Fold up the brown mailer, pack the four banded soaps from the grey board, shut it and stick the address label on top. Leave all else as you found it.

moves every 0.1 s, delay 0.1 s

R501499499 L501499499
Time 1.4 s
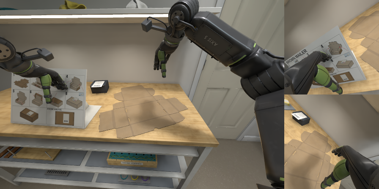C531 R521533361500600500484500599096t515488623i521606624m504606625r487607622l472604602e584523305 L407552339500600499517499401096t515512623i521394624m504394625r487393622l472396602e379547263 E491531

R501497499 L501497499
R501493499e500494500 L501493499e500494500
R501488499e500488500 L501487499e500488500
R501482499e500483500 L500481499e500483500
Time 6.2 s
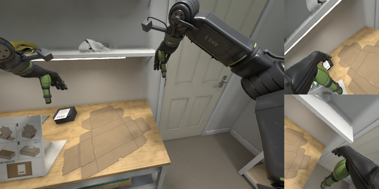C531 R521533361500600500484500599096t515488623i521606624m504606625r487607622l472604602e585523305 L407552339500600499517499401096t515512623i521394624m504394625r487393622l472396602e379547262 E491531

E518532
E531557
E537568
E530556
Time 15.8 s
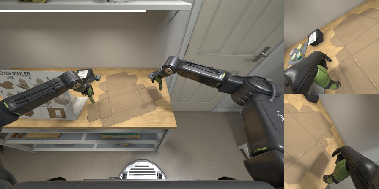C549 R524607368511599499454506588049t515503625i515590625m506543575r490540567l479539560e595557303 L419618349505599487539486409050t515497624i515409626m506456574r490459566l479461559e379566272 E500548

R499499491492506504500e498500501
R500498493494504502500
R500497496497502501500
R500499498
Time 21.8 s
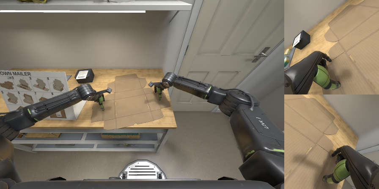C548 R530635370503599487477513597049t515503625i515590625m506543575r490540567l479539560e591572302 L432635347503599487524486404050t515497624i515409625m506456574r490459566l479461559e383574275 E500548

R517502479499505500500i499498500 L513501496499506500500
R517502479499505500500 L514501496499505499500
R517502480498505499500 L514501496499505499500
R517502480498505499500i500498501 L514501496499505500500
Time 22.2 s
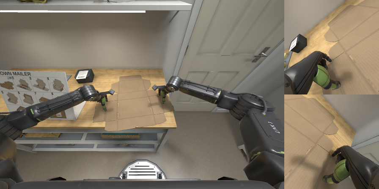C548 R536635362502599487484513598049t515503625i515590625m506543575r490540567l479539560e599572297 L437635347502599487517486402050t515497624i515410625m506456574r490459566l479461559e384575276 E500548

R516502479499505500500 L514501496499505500500
R516502479499505500500 L515501496499505500500
R516502479498505500500 L515501496499505500500
R516502479498505499500i500496500 L515501496499505500500
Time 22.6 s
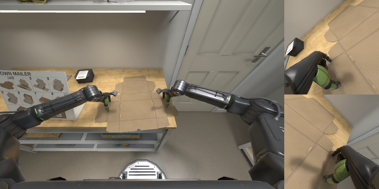C548 R542635355500599487491513599049t515503625i515592626m506543575r490540567l479539560e606572292 L442635346501599486510486401050t515497624i515410625m506456574r490459566l479461559e385576278 E500548

R516502479498505499500 L515501496499505500500i501501500
R515502479499505500500 L515501496499506500500
R512502483499504500500 L512501496
L507500497499502499500
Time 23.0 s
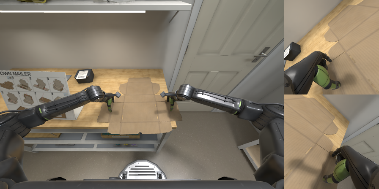C548 R548635347499599487497513599049t515503625i515590625m506543575r490540567l479539560e612572286 L447635345500599486503486401050t515497624i515410625m506456574r490459566l479461559e387577280 E500548

hold
R501501498
Li500500501
R501494499 L500493500t500496497i500507491
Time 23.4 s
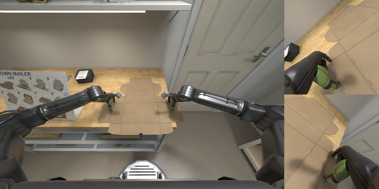C548 R549635346499599487498513599048t515503625i515590625m506543575r490540567l479539560e614572285 L448635345501599486502486401049t515497624i515410625m506456574r490459566l479461559e388578280 E500548

R501480501498500499500 L500479501t501490490i501511482
R495474501500495499500i500501500 L500475499501505500500t501488483i501510483
R486484498502488498500i500502500 L499486492503512500500t500493487i500501493
R480495495503483498500i500502500 L497498487504516499500t499498492i500501498
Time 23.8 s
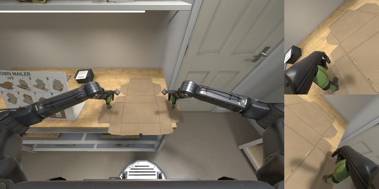C549 R548628346501599486493514599048t515503625i515589626m506543575r490540567l479539560e613569285 L448628344500599487497487401031t517485612i516423608m506456574r490459566l479461559e386575280 E500548

R477499494504481498500 L497502485504518499500t499500501
R478499494504481499500 L498502485504518499500t500495501i501507497m500500498r500500498l500500498
R478499494504481499500e495499506 L498501486504518499500t500497498i500502499m500500499r500501500l501500500
R478499493504481499500e495498506 L498501486504518499500t500500497i499498500m500500501r500500501l500500501
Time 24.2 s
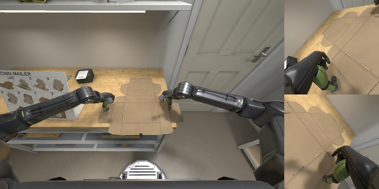C548 R539627344507599493467509594049t515503625i515590626m506543575r490540567l479539560e612570287 L448629339498600493471493405027t516482609i517426607m506456573r490459565l479461558e381573273 E500548

R479499494504481499500e494499506 L498501485504518499500t500502498i499496501m500500501
R480499494504482499500 L499501483505518498500
R479499494504482499500 L501501481505517497500
R478499494504481499500 L502500477505517495500
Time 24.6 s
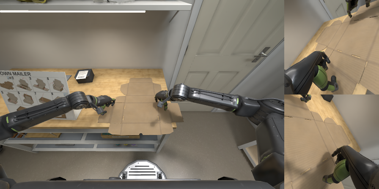C548 R529627342510599502442505581049t515503625i515590626m506543575r490540567l479539560e609569290 L447630333500600500446500416029t516483607i516423607m506456574r490460566l478461560e376570266 E500548

R479499494504481499500 L504498474505517494500
R480499494504481499500 L505498471506516494500
R480499494504482498500 L506497471506516493500
R479499494504482498500 L506498471506516493500
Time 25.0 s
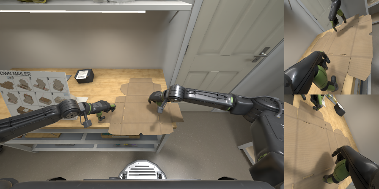C548 R520627340511599510422502562049t515503625i515590626m506543575r490540567l479539560e606569293 L449630322509599507428511432029t516483607i516423608m506456574r490459566l478461560e372566256 E500548

R479499494504481499500 L506498471506516493500
R481499494504482499500e490495509 L506499472505515493500
R482499494504483499500 L506501473505514493500
R483500495503484499500 L505503475505512492500
